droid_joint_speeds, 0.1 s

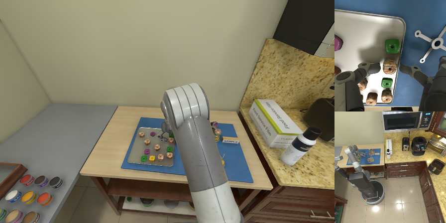R joints -24 38 -16 96 -5 56 85, 624 107 28, 0 -5 -100, -9 -99 5, 46, tips 0 -36 158, 30 124 157, 0 34 160, -30 125 157. Torso joints 732. Base. Head -2 39. Camera 26 154 753, 78 -3 -63, -4 -100 0

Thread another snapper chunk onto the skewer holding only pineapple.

[0.00, 0.00, 0.00, 0.00, 0.00, 0.00, 0.00, 0.80, 0.000, 0.080, 0.000, 0.000, 0.000, 0.000, 0.000, -0.080, 0.000, 0.000, 0.000, 0.000, 0.000, 0.000, 0.000, 0.00, 0.00, 0.00]
